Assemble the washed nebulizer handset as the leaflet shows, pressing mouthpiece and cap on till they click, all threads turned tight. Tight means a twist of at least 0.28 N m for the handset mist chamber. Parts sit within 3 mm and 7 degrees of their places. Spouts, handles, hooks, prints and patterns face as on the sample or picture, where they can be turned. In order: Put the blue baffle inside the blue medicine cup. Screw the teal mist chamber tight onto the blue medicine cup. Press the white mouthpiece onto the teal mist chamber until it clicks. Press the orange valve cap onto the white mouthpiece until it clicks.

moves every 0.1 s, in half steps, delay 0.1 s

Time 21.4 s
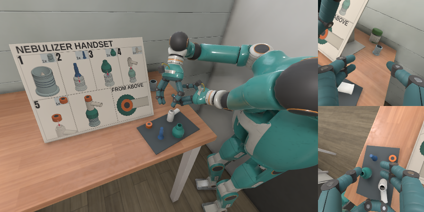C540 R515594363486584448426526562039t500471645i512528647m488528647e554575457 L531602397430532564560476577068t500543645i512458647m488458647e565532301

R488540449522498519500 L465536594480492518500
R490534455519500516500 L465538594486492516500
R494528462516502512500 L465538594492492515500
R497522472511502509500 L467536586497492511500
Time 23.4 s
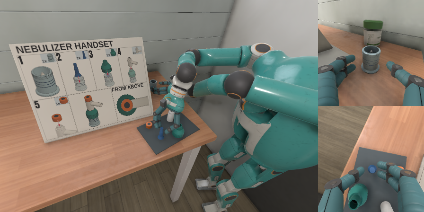C540 R511615350471590467425500566026t500478645i512521646m488521646e549577439 L505624441417524551552500585068t500543645i512458647m488458647e571564354

L482508511
Rt500499500 L493502504
hold
hold
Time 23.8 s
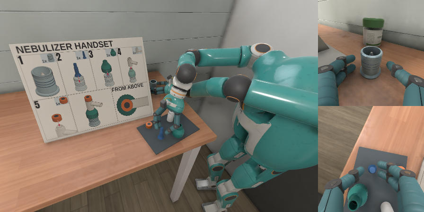C540 R512615350471590467425500566029t500477646i512522647m488522647e549578440 L502625443417524551553500585068t500543645i512458647m488458647e573569357

Rt500502500i500497500m500497500 Lt500498500i500502500m500502500
Rt500505500i500494500m500494500 Lt500495500i500505500m500505500
Rt500505500
Rt500505500i500494500m500494500 Lt500495500i500505500m500505500
Rt500505500i500494500m500494500 Lt500495500i500505500m500505500
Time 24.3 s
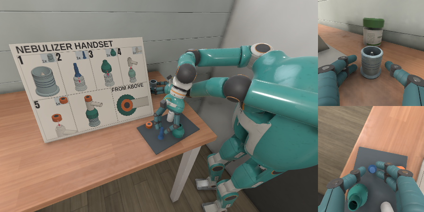C540 R512615350471590467425500566019t500481646i512517647m488517647e549578440 L502625443417524551552500585060t500539645i512462647m488462647e573569356

Rt500505500i500494500m500494500 Lt500495500i500505500m500505500
Rt500505500i500494500m500494500 Lt500495500i500505500m500505500
Rt500505500i500494500m500494500 Lt500495500i500505500m500505500
Rt500505500i500494500m500494500 Lt500496500i500505500m500505500
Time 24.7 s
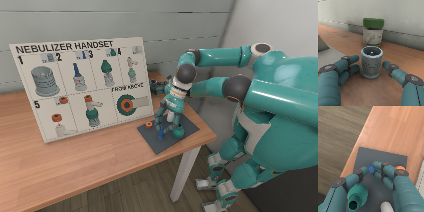C540 R512615350471590467425500566008t500486646i512511647m488511647e549578440 L502625443417524551552500585049t500533645i512467647m488467647e573569356

Rt500501499i500498499m500498499 Lt500495500i500505500m500505500
Rt500504498i500497498m500496498 Lt500496500i500505500m500505500
Rt500508496i500495497m500494497 Lt500496500i500506500m500506500
Rt500510496i500494497m500493497 Lt500501500i500501500m500506500
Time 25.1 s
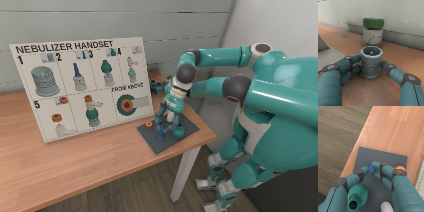C540 R512615350471590467425500566005t500487646i512509647m488509647e549578440 L502625443417524551552500585040t500529645i512472647m488472647e573569356

Lt500498499i500502499m500502499
Ri500494498m500493497 Lt500493499i500504499m500503499
Lt500489497i500507498m500504498
Lt500490498m500505499
R500488500 L505500495i500507498m500507498
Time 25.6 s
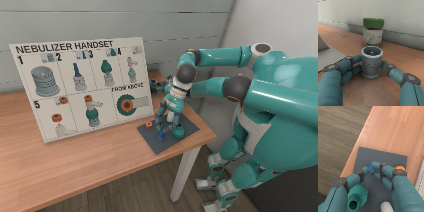C540 R512615350471590467425500566003t500489645i512508647m488509647e549578440 L502625443417524551552500585038t500528645i512473647m488474647e573569356

R500470500 L511500487t500491498
R498444501 L513500480
R499424504502498499500 L513500480
R504426530504484499500 L513500480
